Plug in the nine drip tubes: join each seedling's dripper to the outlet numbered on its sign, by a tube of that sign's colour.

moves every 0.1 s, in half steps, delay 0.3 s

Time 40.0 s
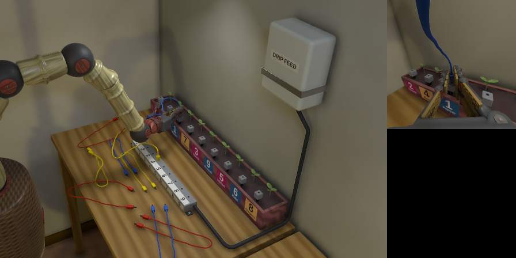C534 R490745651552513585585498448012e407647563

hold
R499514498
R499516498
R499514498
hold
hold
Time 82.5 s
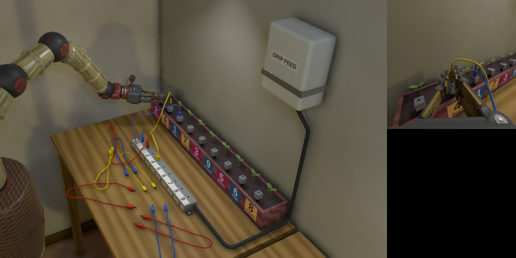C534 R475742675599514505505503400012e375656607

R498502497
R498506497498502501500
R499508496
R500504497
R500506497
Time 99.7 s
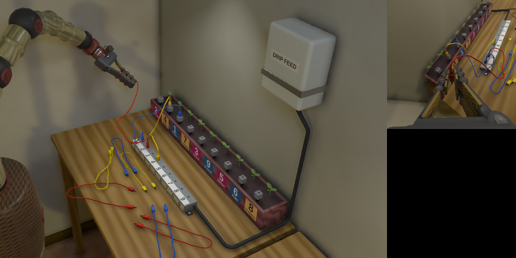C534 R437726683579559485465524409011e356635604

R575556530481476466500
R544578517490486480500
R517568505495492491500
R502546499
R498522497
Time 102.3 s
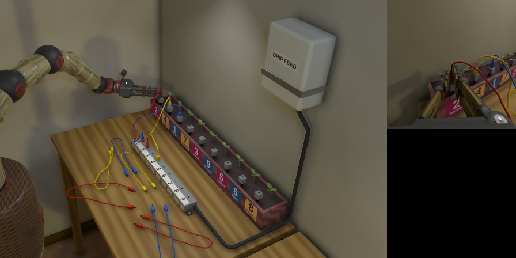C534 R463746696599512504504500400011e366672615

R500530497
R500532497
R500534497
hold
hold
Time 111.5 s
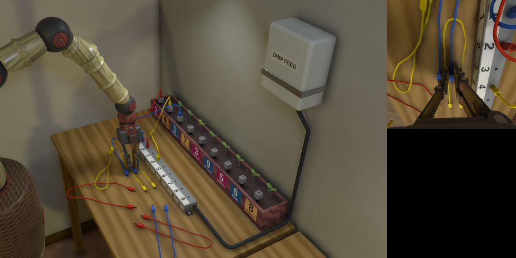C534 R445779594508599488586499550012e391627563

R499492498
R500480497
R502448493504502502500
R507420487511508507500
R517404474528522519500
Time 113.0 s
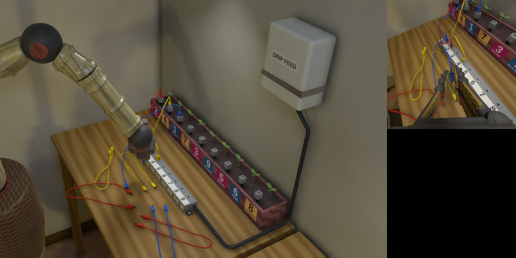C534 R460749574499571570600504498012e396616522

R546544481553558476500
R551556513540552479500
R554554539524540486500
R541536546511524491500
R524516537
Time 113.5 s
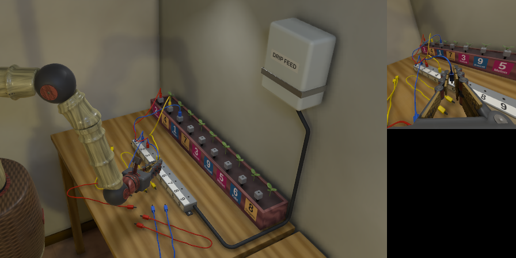C534 R472757566544523587589501454012e407639507

R510506520
R503502508
R501502502
hold
hold
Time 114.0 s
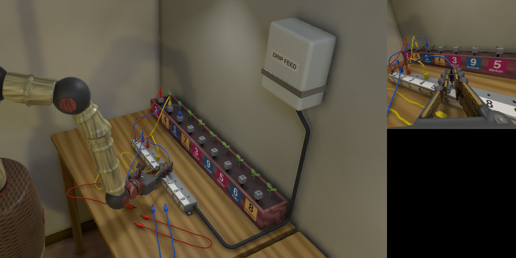C534 R481764575558514581581500442012e413654517

hold
hold
hold
hold
hold
hold
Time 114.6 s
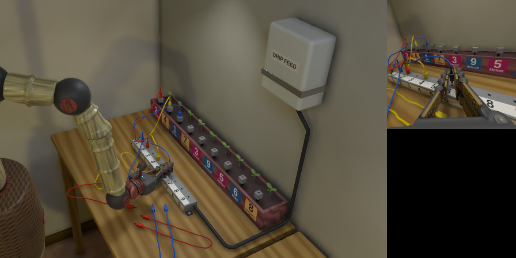C534 R482765575557514581581500442012e413655517

R497500500
R496504501502500499500
R496506501
R497506500
R499506498
R499506498
R497508500
R497510500
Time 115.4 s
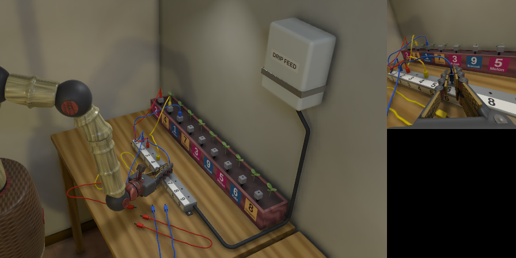C534 R481766575558513581581500442012e414657517

hold
R498506501
hold
hold
R497510500
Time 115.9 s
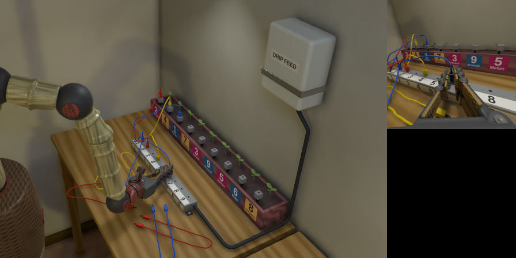C534 R481768575558512581581500442012e415659517

R497516500
R496520501
R496522501
R497524502
R497520502
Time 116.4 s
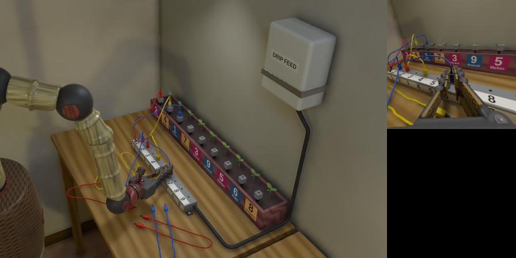C534 R481768575557511581582500442011e415660517

hold
R497520502497500505500
hold
hold
R497512502
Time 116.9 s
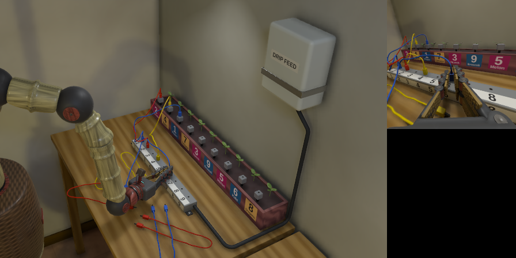C534 R481769575557511581582499442011e416662517

R497506502
R496500501
R496494501
hold
hold
hold
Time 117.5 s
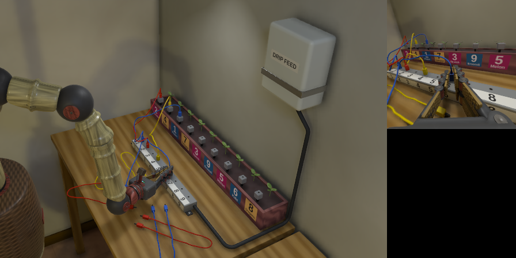C534 R481769575557512581582500442011e415660517

R497496500500500500512
hold
hold
hold
hold
R497498500
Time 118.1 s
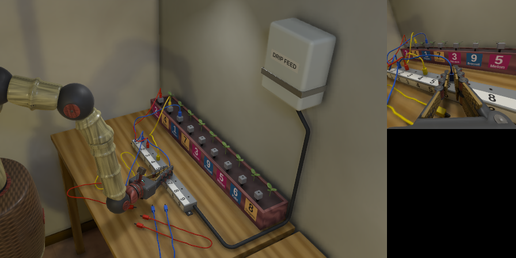C534 R481769575557513581581500442011e415659517

hold
R495496494
R486494483
R469488458
R456480438500496503500
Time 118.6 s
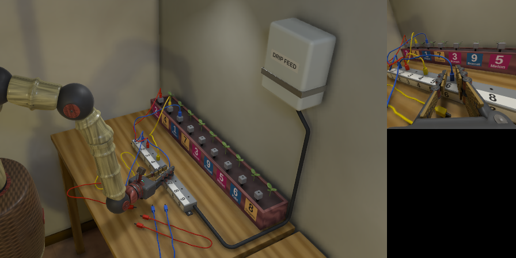C534 R481769575557513581582500442024e415659517

R458460434489482511500
R467444445475466523527
R477438465461456531500
R481446482452456533500
R478454495444458529500
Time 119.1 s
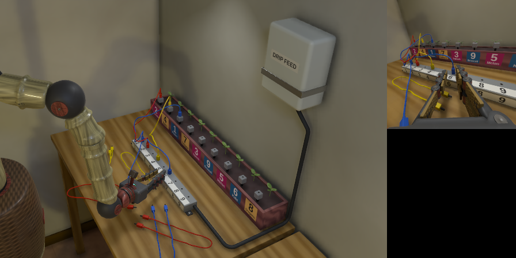C534 R472763562550521584586502449024e411652508

R470464503439462525500
R463474511435466521500
R457484516431470516500
R454492519429472510500
R453500521428474503500
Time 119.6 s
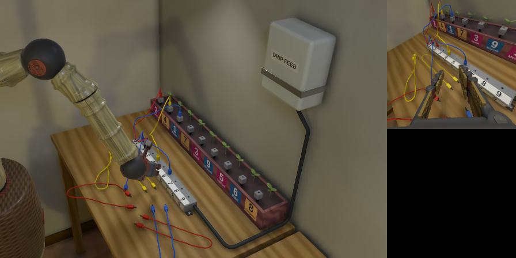C534 R465752559507568573597512479046e401622509

R452508520428476496500
R449516520430478489500
R445528518439480484500
R444538513452482484500
R455538505471488489500
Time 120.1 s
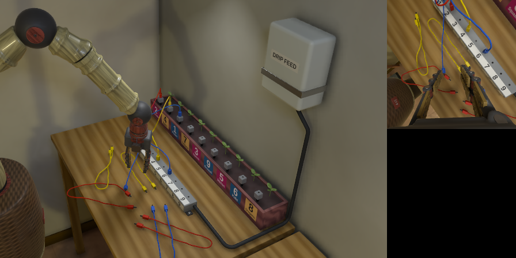C534 R452754564492598516599509495051e391609529

R473528498
R488514494
hold
hold
hold
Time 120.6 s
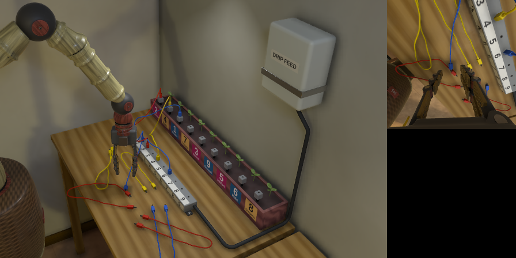C534 R441763567501599486600500504051e386610545

R497508502500498500472
R497522505
R497540505499498498500
R498554504
R497556502502498499500
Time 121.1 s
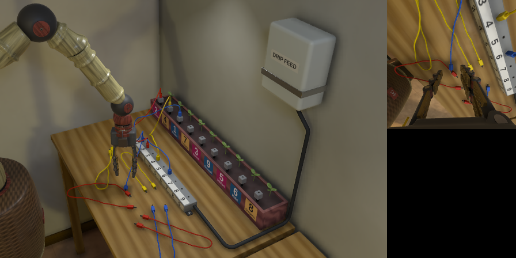C534 R441765567501599487600500505051e387611546

R497550500
R498532497
R499516496
hold
hold
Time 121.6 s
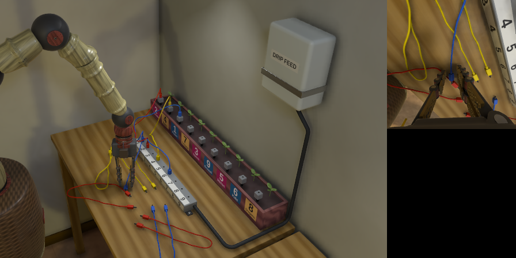C534 R441779568501599486600500506025e393620550

hold
R498500497500500500477
hold
hold
hold
hold
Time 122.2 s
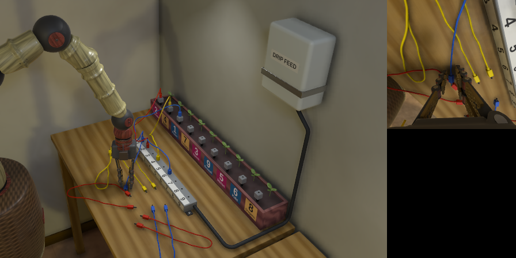C534 R441780568502599487600499506023e394621551

R498498497
hold
hold
hold
hold
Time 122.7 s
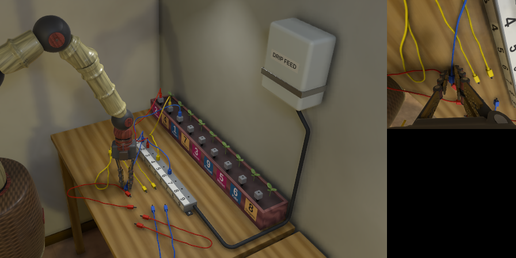C534 R441780568502599487600499506017e394621551

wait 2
R499496498500500500510
R499496498500500500508
R499494498
R500494497500500503500
R502494496498500520500
R503494495496500537500
R509492498497500548500
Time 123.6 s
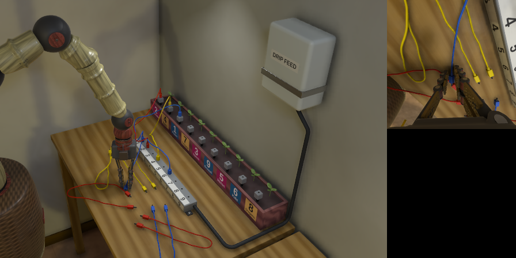C534 R441780568502599487600499506016e394621551

R509492498497500551500
R504494499499500534500
R499496498
hold
hold
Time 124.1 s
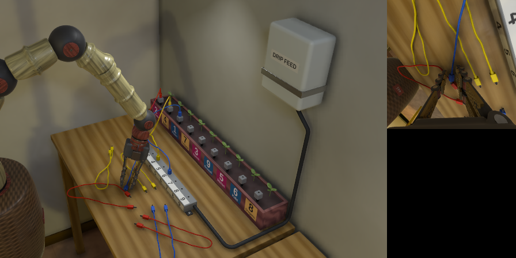C534 R443778568470594484595531506024e407630551

hold
hold
R503498498
R503498495
R502498496
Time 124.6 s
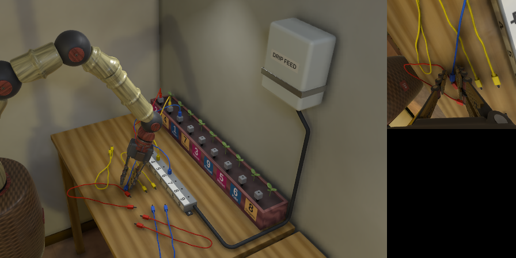C534 R442778568465592484593536506024e408632551

hold
hold
R493500495502500486500
R489502493502502470500
R484500492501502466500
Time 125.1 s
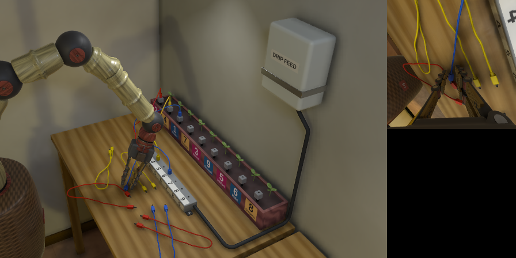C534 R443778568465592484593536506024e409632551

R487500493501500469500
R495500497501500482500
hold
hold
R500498497500500500476
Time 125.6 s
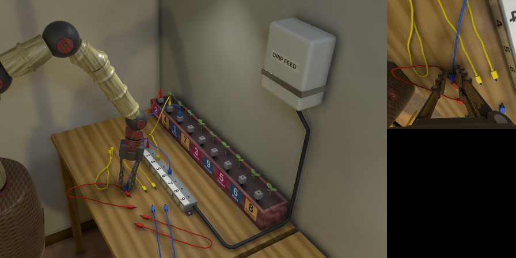C534 R441779567486598485599515505024e400624550

hold
hold
hold
hold
hold
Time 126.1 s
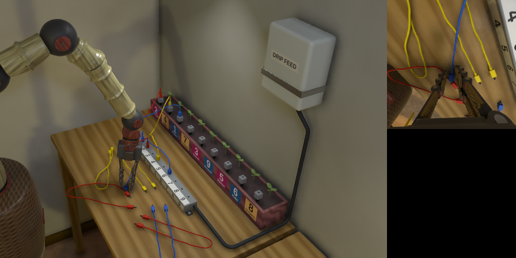C534 R442779567489598485599512505024e399623550

hold
hold
hold
hold
hold
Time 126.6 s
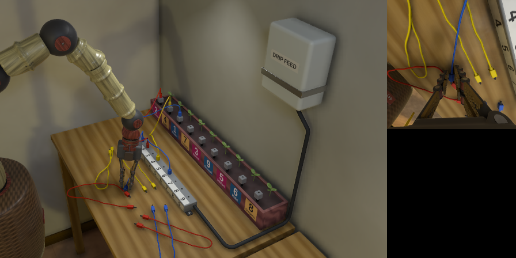C534 R441779567489598485599512505016e399623550

R499492498
R499480498
R503452500
R505424503503500500500
R516398510507504502500
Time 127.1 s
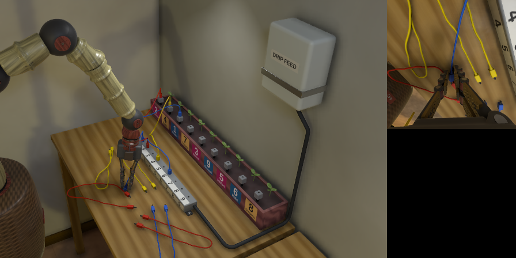C534 R441779567489598485599512505014e399623550

R530382515512510506500
R549378523522518508500
R562384527532522508500
R575392530541526506500
R585400530545528503500
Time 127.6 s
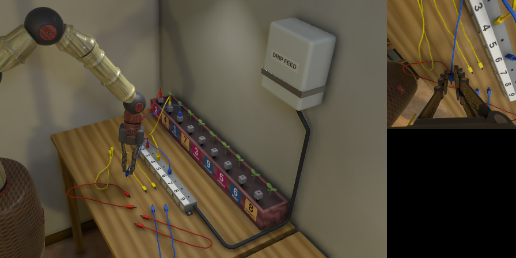C534 R445758569488599491599513502014e391612544

R595412524552530498500
R605426517553532494500
R615440507553534486500
R622452496552534479500
R624466486553536474500
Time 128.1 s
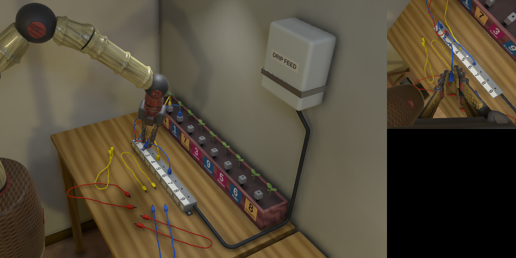C534 R465730577487595530597518485014e391606531

R624476476551538470500
R622486465547542466500
R621490456543544461500
R613498447536548459500
R608502440531550458500
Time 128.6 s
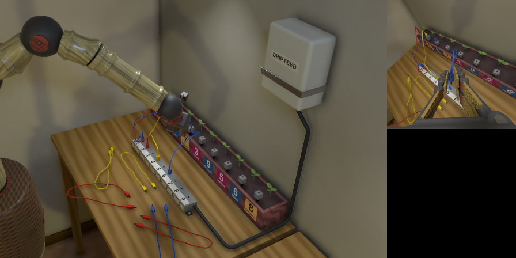C534 R497719576518570569592513464014e399612519

R606510434525550460500
R604518431520550464500
R601538434513544472500
R593558440508534478500
R566574458504522486500
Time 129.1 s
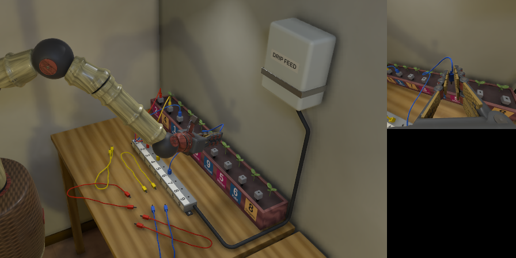C534 R528718562565531569573499431014e406625513

R536582474504514492500
R511568489
R499550498
R496530501
R496516501
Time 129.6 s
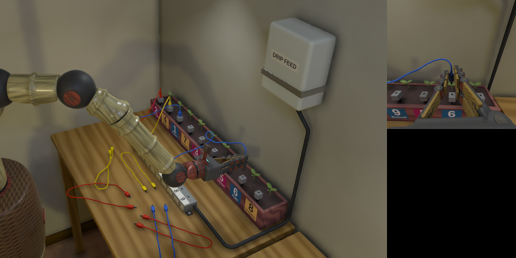C534 R549734549585514551553494415014e418648513

hold
hold
hold
hold
hold
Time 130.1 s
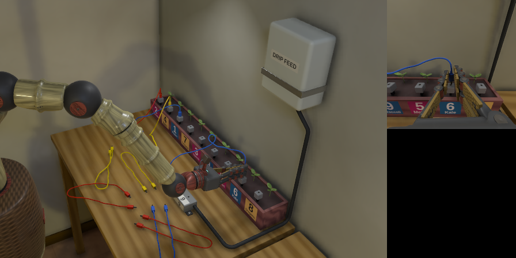C534 R550742548585513550551494414014e421654513

R497496502
R494496505
hold
R496494501
hold
R497496500
hold
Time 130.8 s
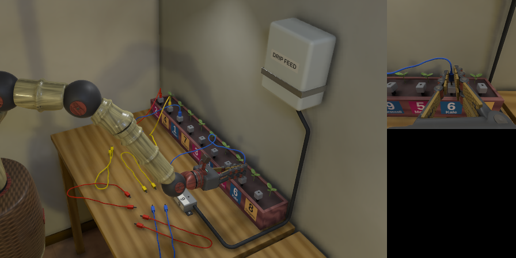C534 R549742549585513550551494414014e421654513

R498500501
R500502500
R500504500
R500504500
R497506500
R496508501
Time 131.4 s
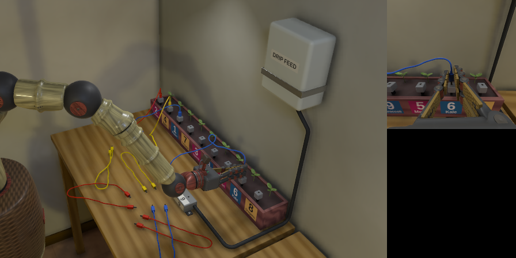C534 R549743549585513550551494414014e421655513

R496512501501500502500
R496516501
R496518501
hold
hold
